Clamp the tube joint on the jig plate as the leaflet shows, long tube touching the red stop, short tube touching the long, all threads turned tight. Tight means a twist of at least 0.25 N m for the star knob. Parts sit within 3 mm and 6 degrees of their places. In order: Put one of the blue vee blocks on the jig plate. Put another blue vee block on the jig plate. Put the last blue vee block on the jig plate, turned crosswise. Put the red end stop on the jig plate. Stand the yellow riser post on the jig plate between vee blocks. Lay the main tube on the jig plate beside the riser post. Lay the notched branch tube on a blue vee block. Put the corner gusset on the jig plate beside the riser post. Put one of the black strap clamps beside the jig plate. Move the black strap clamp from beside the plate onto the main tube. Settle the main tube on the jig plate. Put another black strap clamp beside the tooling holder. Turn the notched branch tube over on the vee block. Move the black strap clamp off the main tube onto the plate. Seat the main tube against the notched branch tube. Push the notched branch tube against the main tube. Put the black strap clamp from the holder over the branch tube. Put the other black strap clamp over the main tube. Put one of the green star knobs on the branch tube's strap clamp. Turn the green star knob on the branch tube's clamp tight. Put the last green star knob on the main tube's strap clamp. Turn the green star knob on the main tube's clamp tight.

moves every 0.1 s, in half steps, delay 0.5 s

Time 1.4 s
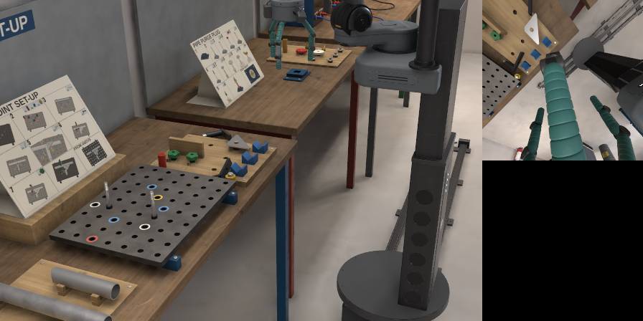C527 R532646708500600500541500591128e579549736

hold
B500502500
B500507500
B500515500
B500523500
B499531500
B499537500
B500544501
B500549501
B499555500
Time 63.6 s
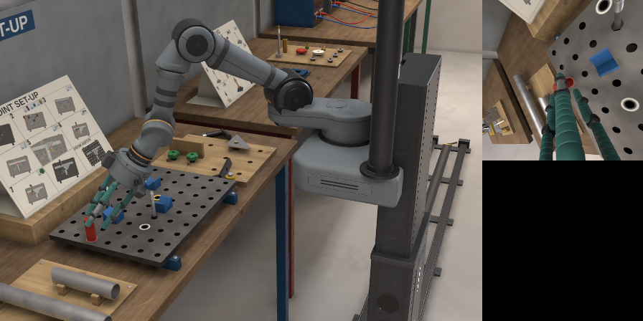C527 R401705586439578487519531593047e471594603

R560476586492534475500
R566490588491536473500
R569498590488540472500
R571500589488542472500
R573500589486546473500
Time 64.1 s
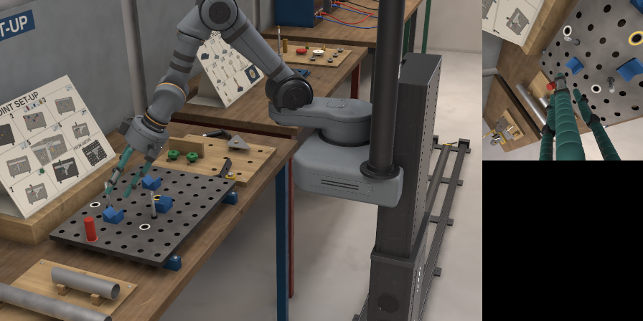C527 R415690603448585494543532584047e486578614

R576502587486548473500
R578502586484550472500
R578504581482550473500
R577504575481550476500
R579504570479552477500
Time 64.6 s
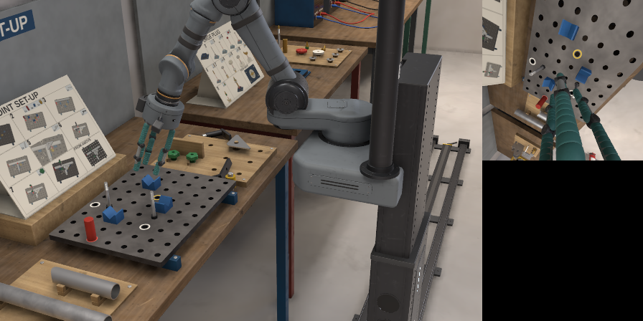C527 R433688626468595498576527559047e494573621

R577504562477552478500
R574506556476552481500
R570506554476550483500
R569508550474550484500
R567516542471550483500
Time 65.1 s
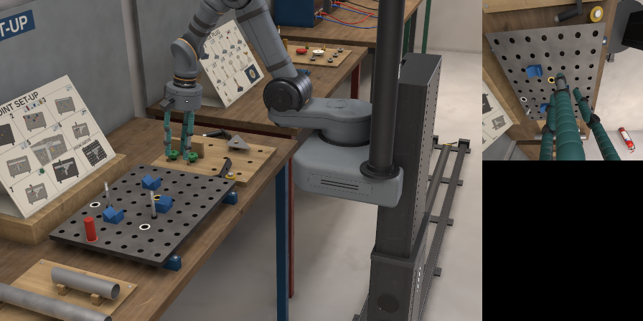C527 R453689647488599491598514514047e499573635

R563528535468548485500
R559538532467546488500
R554544531468544490500
R543548523474536493500
R531548511482526496500
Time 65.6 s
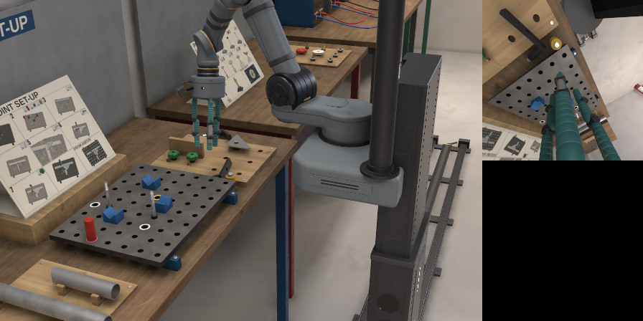C527 R472691661495596471594495467047e504576655

R514540502490514498500
R502530495
R500516496
hold
hold
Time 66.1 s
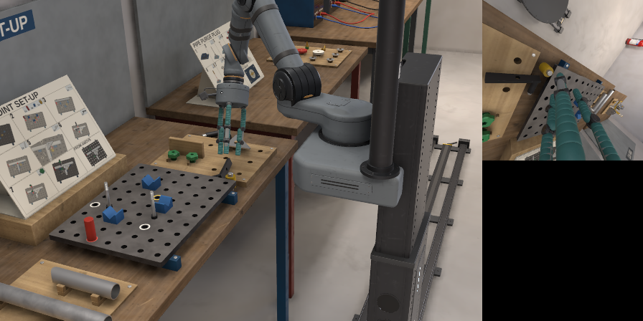C527 R485703667488585449576475440047e508588680

hold
hold
R496514497
R495528496502498499500
R494540492
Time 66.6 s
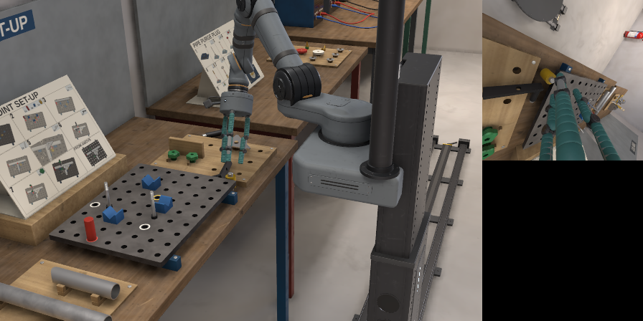C527 R485707667487585448574474439047e507591682

R493546490
R495544491
R496536493
R497524495
R500516496
R501508497
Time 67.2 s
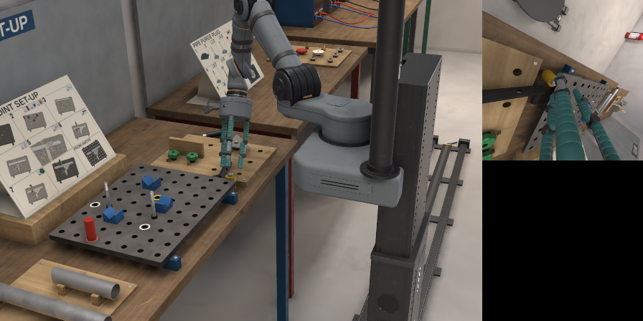C527 R484714665488585449575474439047e504597685

hold
hold
R498500501500500500480
hold
R500500500
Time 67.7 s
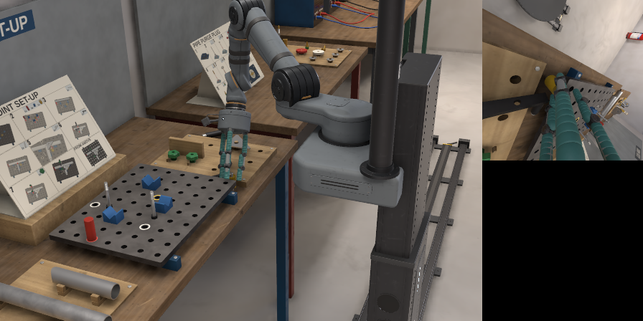C527 R483721664488585449575474439047e501602687

hold
hold
hold
hold
R501494502
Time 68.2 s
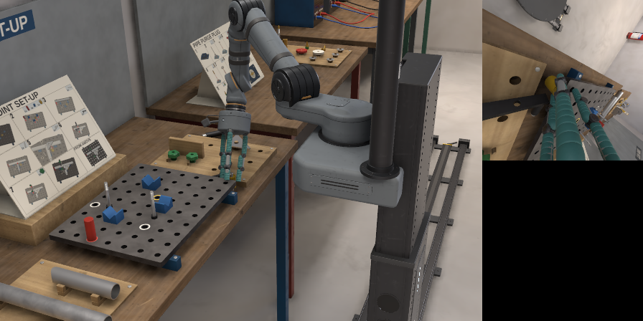C527 R483721664488585449575474439039e501602686

R500488504
R499484507
R499484507
R500482504
R500482500
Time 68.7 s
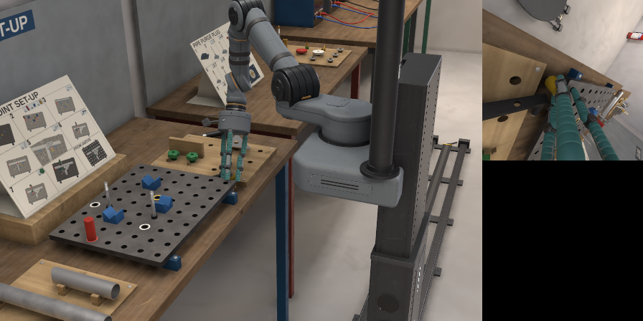C527 R483721664488585449575474439037e502602686

R502484499
R500486500
R500490500
hold
hold
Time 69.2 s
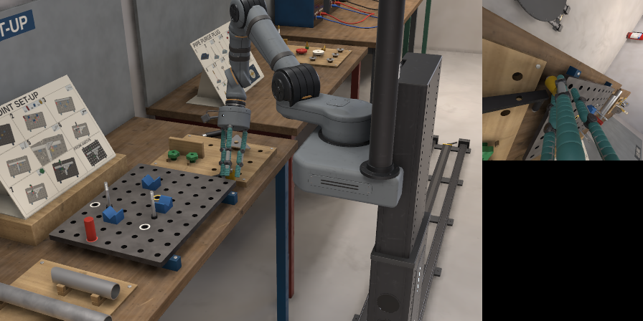C527 R483717665488585449575474439037e503598685

hold
R500484500
R496468497
R477452485502504499500
R452442473500508500500
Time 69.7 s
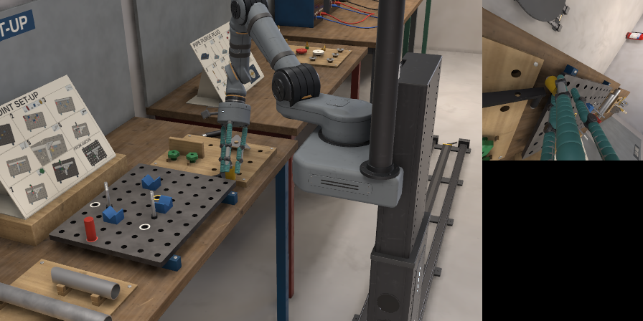C527 R483715665488585449575474439037e503597684

R432446461500510500500
R422458454500510500500
R416470451500512500500
R414478452498514501500
R412482451498516501500
R412484451498514501500
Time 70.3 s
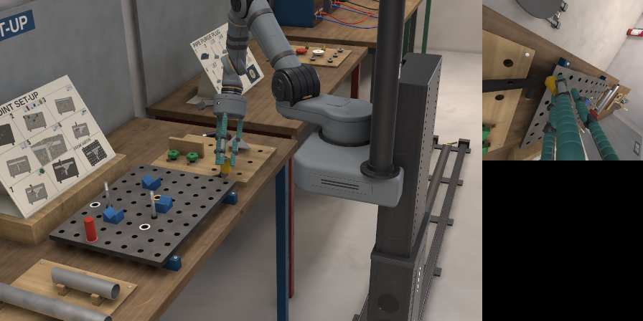C527 R476704661486586450572474436037e502588674

R412486451499514503500
R413492453499514503500
R418508455501514502500
R425524460501512502500
R447536471498510501500
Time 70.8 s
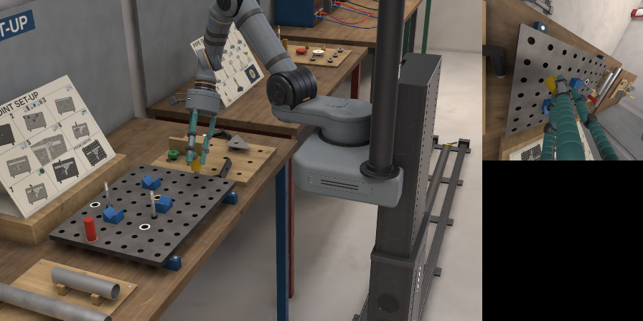C527 R454698647481585452564473428037e492586659

R472540485
R490536498
R499526503501502502500
R502512504
hold
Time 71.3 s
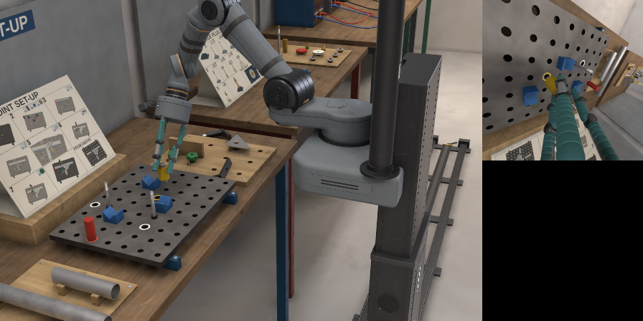C527 R432700635475585453556473421037e480591650

hold
hold
hold
R501506502501498502500
R503512501
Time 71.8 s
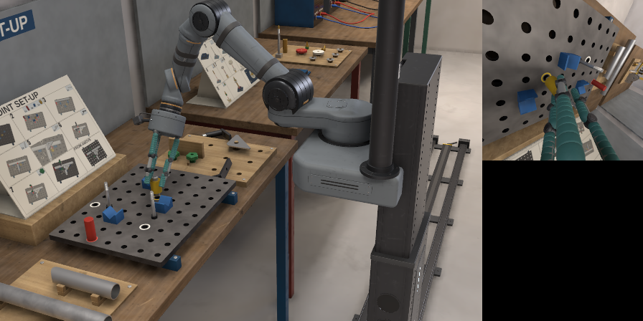C527 R430707634474585454554473420037e478595651

R503514501
R503512501503500501500
R502506499502500499500
hold
hold
R502504499
